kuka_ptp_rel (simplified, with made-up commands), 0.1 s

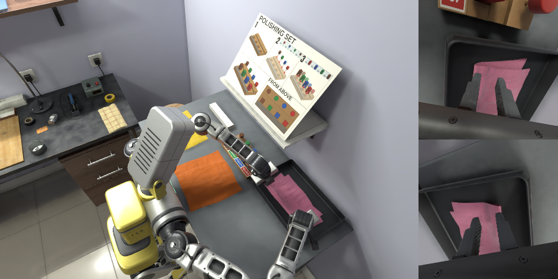R joints 116 63 -119 97 -90 61 -57, 535 -342 832, 42 6 -91, -91 0 -42, 24. L joints 108 -8 -109 67 -87 67 -15, 533 -107 831, 40 -6 -91, 91 0 40, 24. Torso joints 238. Base. Camera 11 -500 1881, 30 55 -78, 88 -48 -1

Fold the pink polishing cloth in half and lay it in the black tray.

R: PTP_REL {A1 0.14, A2 0.12, A3 0.05, A4 0.18, A5 -0.16, A6 0.10, A7 0.07}
L: PTP_REL {A1 0.13, A2 -0.02, A3 0.00, A4 0.06, A5 -0.13, A6 -0.02, A7 0.12}
